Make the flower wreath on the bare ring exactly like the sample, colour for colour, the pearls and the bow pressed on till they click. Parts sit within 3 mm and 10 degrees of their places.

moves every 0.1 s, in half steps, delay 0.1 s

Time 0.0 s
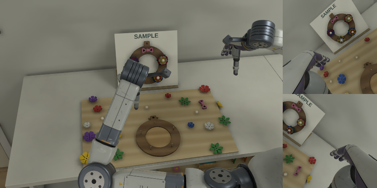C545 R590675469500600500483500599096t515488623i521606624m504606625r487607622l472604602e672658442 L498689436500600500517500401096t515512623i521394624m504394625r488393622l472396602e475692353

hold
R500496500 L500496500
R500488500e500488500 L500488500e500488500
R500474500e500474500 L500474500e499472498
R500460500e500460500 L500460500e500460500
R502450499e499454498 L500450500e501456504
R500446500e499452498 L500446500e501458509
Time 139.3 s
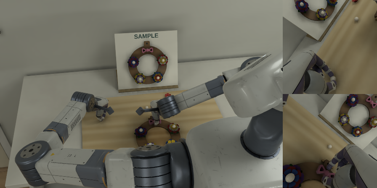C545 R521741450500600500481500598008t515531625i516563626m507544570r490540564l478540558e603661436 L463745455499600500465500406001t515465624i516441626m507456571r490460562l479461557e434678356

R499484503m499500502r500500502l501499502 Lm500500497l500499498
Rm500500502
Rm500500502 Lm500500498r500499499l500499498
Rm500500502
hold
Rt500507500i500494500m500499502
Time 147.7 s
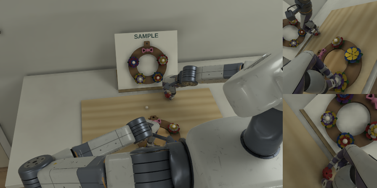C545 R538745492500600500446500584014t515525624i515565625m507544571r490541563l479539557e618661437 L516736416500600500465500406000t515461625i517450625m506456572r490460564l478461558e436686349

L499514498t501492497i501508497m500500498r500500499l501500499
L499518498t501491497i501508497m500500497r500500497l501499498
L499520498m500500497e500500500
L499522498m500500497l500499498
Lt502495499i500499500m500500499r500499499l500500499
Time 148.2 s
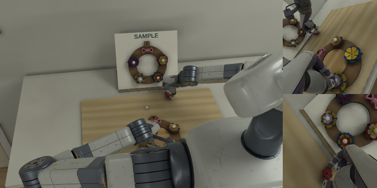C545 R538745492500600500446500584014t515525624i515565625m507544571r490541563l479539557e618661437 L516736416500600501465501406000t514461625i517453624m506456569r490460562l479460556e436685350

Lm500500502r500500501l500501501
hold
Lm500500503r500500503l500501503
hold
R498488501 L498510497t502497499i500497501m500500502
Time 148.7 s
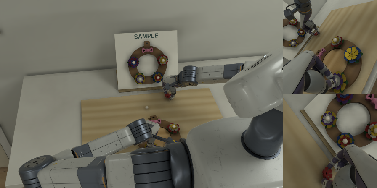C545 R538745492500600500446500584014t515525624i515565625m507544571r490541563l479539557e618661437 L516737416500600501465501406000t513461625i517453624m506456571r490459564l478461558e436685350

R498466501 L498488497t502504500i499489502m500500502r500500501
R500448483500498500500 L491474516t502512500i498481502m500500502r500500502l500500501
R500440451500496500500 L480466545t501514500i498480501
R501446417500494500500 L468472573i499487499m500500501
R500460398500494500500 L462482592
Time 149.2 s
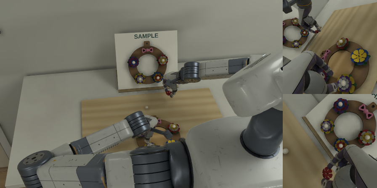C545 R538733483500600501444499583014t515525624i515565625m507544571r490541563l479539557e625653438 L513731423500600500465500406014t515474625i516433626m506456574r490459566l478461559e435682353

R500476388499494498500 L459490602t500502500
R498486385 L457494603
R498492382497496499500 L457494603
R499496379498494501500 L454494602e514492549
R501500382499494498500 L457498600
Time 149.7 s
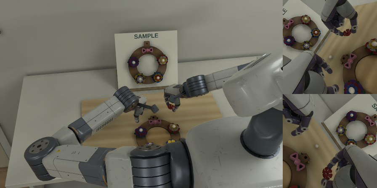C545 R538729454499600501441499580014t515525624i515565625m507544571r490540563l479539557e631651438 L502729449500600499465500406017t515476625i516431626m506456574r490459566l478461559e439681365

R499504384499494498500 L457502600
R498506385499494498500 L463506587
R498512385497494499500 L469510568
R498516399 L481510543
R500518422500496500500
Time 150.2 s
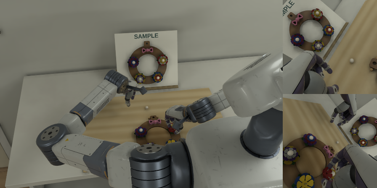C545 R538731426500600500437500578014t515525624i515565625m507544571r490540563l479539557e626656438 L493731469500600499465500406017t515476625i516431626m506456574r490459566l478461559e444681375

R499516450500496500500
R500510476 L500500500
hold
hold
hold
R499506503
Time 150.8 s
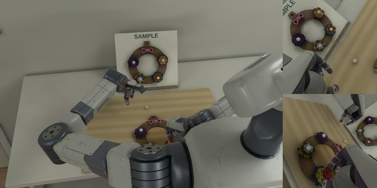C545 R538733419500600500436500577014t515525624i515565625m507544571r490540563l479539557e624659438 L493731470500600500465500406017t515476625i516431626m506456574r490459566l478461559e444681375

R499512503
R499516503
R498514501
R500514500
R500514500
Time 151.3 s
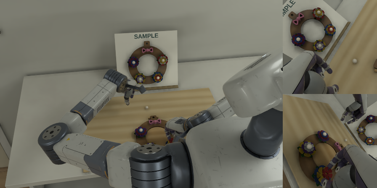C545 R538736419500600500436500577014t515525624i515565625m507544571r490540563l479539557e624661437 L493731470500600500465500406017t515476625i516431626m506456574r490459566l478461559e444681375

R500512500
hold
hold
hold
Rt499501500i500499500 Lt500498500i500502500
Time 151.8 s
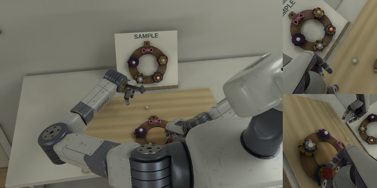C545 R538738419500600500436500577014t515525624i515565625m507544571r490540563l479539557e624662437 L493731470500600500465500406017t515476625i516431626m506456574r490459566l478461559e444681375

Rt500501500i500499500
Rt500498500i500502500
Rt500496500i500504500
hold
Rt500499500i500504500m500500501r500500501l500500501
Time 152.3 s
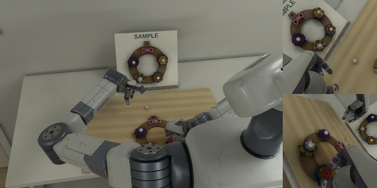C545 R538738419500600500436500577018t515522624i515568626m507544571r490540563l479539557e624662437 L493731470500600500465500406014t515474625i516433626m506456574r490459566l478461559e444681375

Rm500500502r500500502
Rl500500502
Rm500500502r500500502 L511500502
L532500504
R501492502 L558500511
R504474502 L581502515
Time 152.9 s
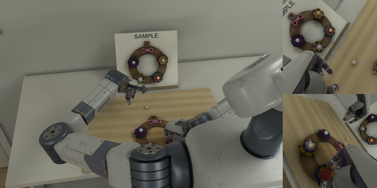C545 R538738419500600500436500577020t515522624i515572626m507543573r490540566l478539559e624662437 L497731470500600500466500406014t515474625i516433626m506456574r490459566l478461559e447683378

R516460513 L581510515
R537456533 L566522510
R555460552 L541522506
R568462563 L521512502
R572466565
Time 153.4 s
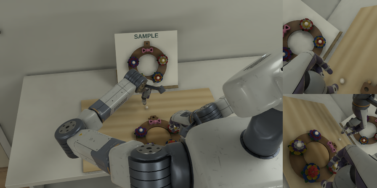C545 R546729427500600500436500577020t515522624i515572626m507543574r490540566l478539559e638652437 L513734473500600500465500406014t515474625i516433626m506456574r490459566l478461559e454687384

R574468568e591450476 Le500498500
R571472567
R571474567
R564484560 L500502500
R549492546
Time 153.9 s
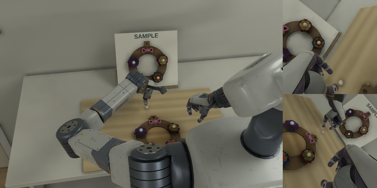C545 R564721444500600500436500577020t515522624i515572626m507543574r490540566l478539559e659642430 L513734473500600500466500406014t515474625i516433626m506456574r490459566l478461559e454687384

R532500529
R515502514
hold
hold
hold
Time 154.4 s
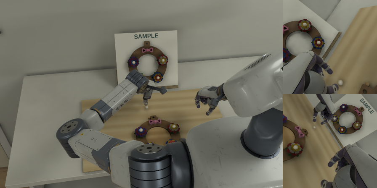C545 R570721449500600500436500577020t515522624i515572626m507543574r490540566l478539559e663641428 L513735473500600500465500406014t515474625i516433626m506456574r490459566l478461559e454687384

L500512500
L498526501
L498538501
L500538500
L500534500
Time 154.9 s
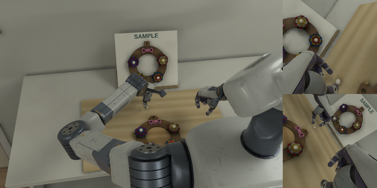C545 R570721449500600500436500577020t515522624i515572626m507543574r490540566l478539559e663641428 L513741473500600500465500406014t515474625i516433626m506456574r490459566l478461559e456689384

L500528500
L500520500e500502500
L500514500
hold
hold
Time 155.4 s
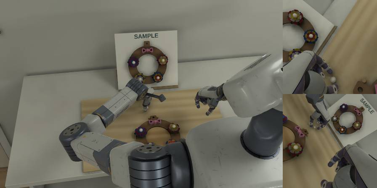C545 R570721449500600500436500577020t515522624i515572626m507543574r490540566l478539559e663641428 L513746473500600500465500406014t515474625i515433625m506456574r490459566l478461559e456690383

Li499500500
Li499500499
R500500500
Lt500494500i500506500
Li500504501
Lt500494500i501504500
Lt500495500i501507500
Lt500495500
Lt499495500i500506500
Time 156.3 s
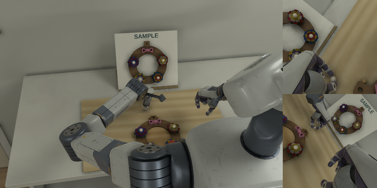C545 R570721449500600500436500577020t515522624i515572626m507543574r490540566l478539559e663641428 L513745473500600500465500406003t515466625i516440626m506456574r490459566l478461559e456690383

L499502498t500497499i500504499
Lt500494497i501507497m500500497r500500498l501500498
Lt501494497r500500497
Lt501491498i501508498m500500497r500500497l501499497
Lt501492498m500500497r500500497
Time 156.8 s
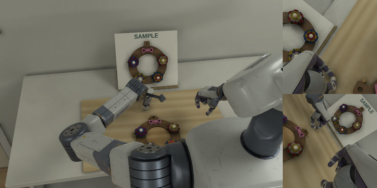C545 R570721449500600500436500577020t515522624i515572626m507543574r490540566l478539559e663641428 L513746473500600500465500406001t515465624i516442625m506456572r490459564l479461557e456690383

Lm500500497r500500497l500500498
Lt501492498m500500497r500500497l500500498
L500498500
L500478500
L504456495m500500498r500499499l500499499
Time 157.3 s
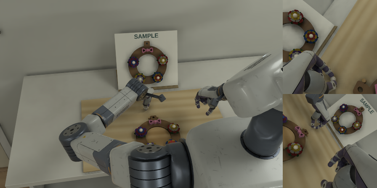C545 R570721449500600500436500577020t515522624i515572626m507543574r490540566l478539559e663641428 L513745473500600500465500406001t515465625i516442626m506456568r490459560l479460554e456690383

L513440474
L526438446
L536448419
L545464403
L547480396
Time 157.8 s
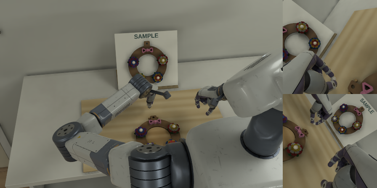C545 R570721449500600500436500577020t515522624i515572626m507543574r490540566l478539559e663641427 L518732461500600500466500406001t515465625i516442626m506456566r490459559l478459553e450688379

L549490395e488508472
L550496393e492512474
L549502395e500518478
L547508396
L545512403
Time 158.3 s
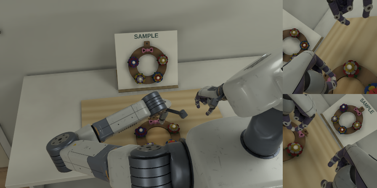C545 R570721449500600500436500577020t515522624i515572626m507543574r490540566l478539559e663641428 L531730434500600500466500406001t515465625i516442626m506456566r490459559l478459553e449692372

L537518421
L527520445
L516516470
hold
hold
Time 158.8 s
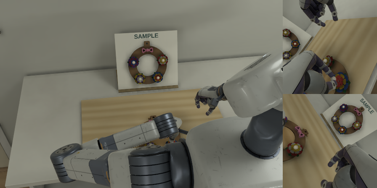C545 R570721449500600500436500577020t515522624i515572626m507543574r490540566l478539559e663641428 L538733419500600500466500406001t515465625i516442626m506456566r490459559l478459553e451698368

hold
L499506503
L499512503
L500514500
L500514500
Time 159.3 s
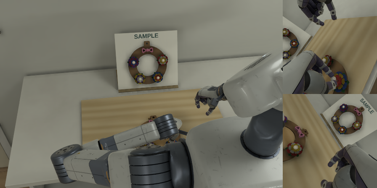C545 R570721449500600500436500577020t515522624i515572626m507543574r490540566l478539559e663641428 L538735419500600500465500406001t515465625i516442626m506456566r490459559l478459553e451698368

L500512500
L500512500
hold
hold
hold
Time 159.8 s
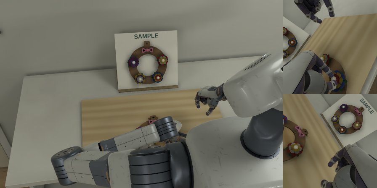C545 R570721449500600500436500577020t515522624i515572626m507543574r490540566l478539559e663641428 L538737419500600500465500406001t515465625i516442626m506456566r490459559l478459553e451699367

Lt500496499i501504499
Lt500499500i500499500
Lt500502500i500498500
Lt500504500i499496500
hold
Li499497500m500500501r500500501l500500501
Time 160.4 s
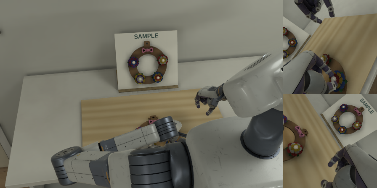C545 R570721449500600500436500577020t515522624i515572626m507543574r490540566l478539559e663641428 L538737419500600500465500406005t515468625i515440626m506456566r490459559l478459553e451699367

Lt500499500i500499500m500501503r500501503l500501502
Lm500500505r500502503l500501504
L500498500m500500505r500502503l500501504
L500492500i500501499m500500504r500500502l501501503
L500486500m500500502r500500502l500500502
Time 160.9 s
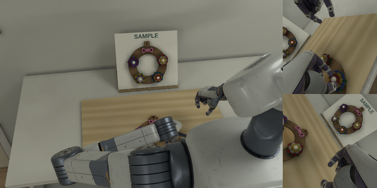C545 R570721449500600500436500577020t515522624i515572626m507543574r490540566l478539559e663641428 L538737419500600500465500406005t515468625i515438626m506456572r490461563l478461558e451699367

L500484500m500500502r500500502l500500501
L500486500r500500502l500500501
hold
Lr500499501
hold
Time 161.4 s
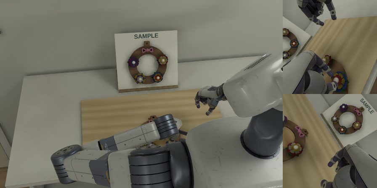C545 R570721449500600500436500577020t515522624i515572626m507543574r490540566l478539559e663641428 L538734419500600500465500406005t515468625i515439625m507457574r490460566l478461560e451698368

hold
Lt500494499i501504500
hold
Lt500495500i501504500
Lt500497500i500504500
Lt500497500i500504500
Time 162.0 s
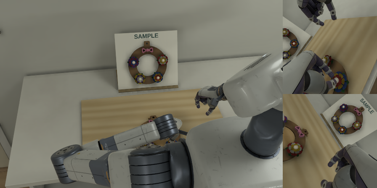C545 R570721449500600500436500577020t515522624i515572626m507543574r490540566l478539559e663641428 L538734419500600500465500406000t515462624i516444625m507457574r490460566l478461560e451698368

Lt500496500i500504500
L500504500t499498500i500503500
L500510500t500495498i501505498m500500499r500500499l501500499
L500514500t501490496i502511496m500500497r500500497l501500497
L498514501t501491497i502509497
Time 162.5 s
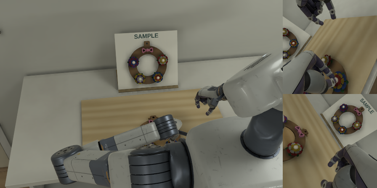C545 R570721449500600500436500577020t515522624i515572626m507543574r490540566l478539559e663641428 L538736419500600500465500406000t515459624i517448625m507456573r490460565l479461558e451698367

L498514501t500496499i500504499m500500497r500500497l500500497
L500516500t501493498i501507498m500500497r500500497
L500520500m500500497l500499498
L498522501m500500497r499499498e499500498
Lt501493498
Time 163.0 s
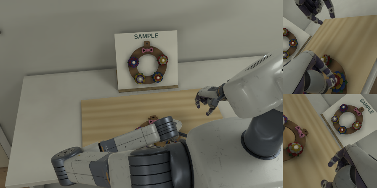C545 R570721448500600500436500577020t515522624i515572626m507543574r490540566l478539559e663641428 L538737419500600501465501406000t515459624i517449625m507456568r490460561l479460555e451699367

hold
hold
L497498499t501496499i501503499
L491474501t500499500i500501500
L461460510t500504500i499496500m500500501r500500501l500500501
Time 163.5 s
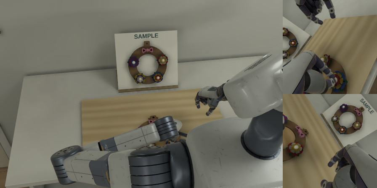C545 R570721449500600500436500577020t515522624i515572626m507543574r490540566l478539559e663641428 L537735419500600500465500406000t514459624i517447626m507456567r490459560l479460555e451698368

L427456517t501517500i498482500m500500504r500500502l500501502
L399464519t501515500i498481500m500500505l500501504
L390470520i499488498m500500505r500500502l501501503
L386474525t500504500m500500502r500500502
L385476527m500500502r500500502l500500501
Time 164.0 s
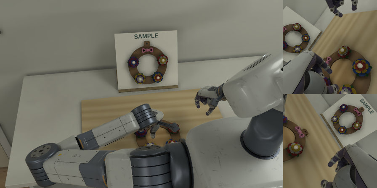C545 R569721449500600500436500577020t515522624i515572626m507543574r490540566l478539559e663641428 L514726424500600500465500406016t515475624i515431625m507457573r490459563l479461558e435681356

L386478525r500500502l500500501e455420439
L387480523
L388482524r500500501
L389484523
L407492521
